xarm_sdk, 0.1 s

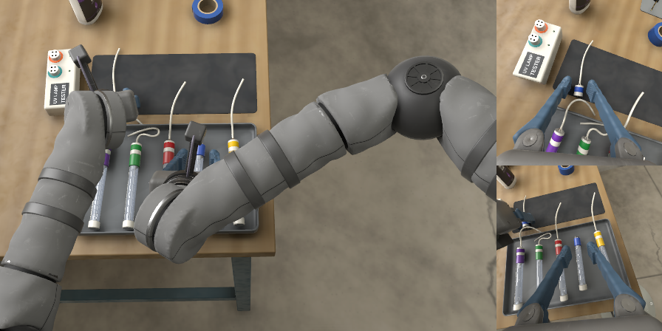R 540 113 73, 60 -30 -74, -44 -90 1, 34. L 740 204 23, 60 -13 -79, -21 -98 0, 33. Camera 168 188 903, 36 -16 -92, -41 -91 0
right.set_servo_cartesian([539.7, 112.7, 73.4, 179.5, -42.0, -25.9])
right.set_gripper_position(235)
left.set_servo_cartesian([739.6, 204.2, 22.9, 179.9, -37.6, -12.0])
left.set_gripper_position(228)

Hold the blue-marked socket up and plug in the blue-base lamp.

right.set_servo_cartesian([543.9, 116.5, 70.0, 180.1, -42.0, -26.2])
left.set_servo_cartesian([740.0, 204.2, 20.5, 180.0, -37.7, -12.1])
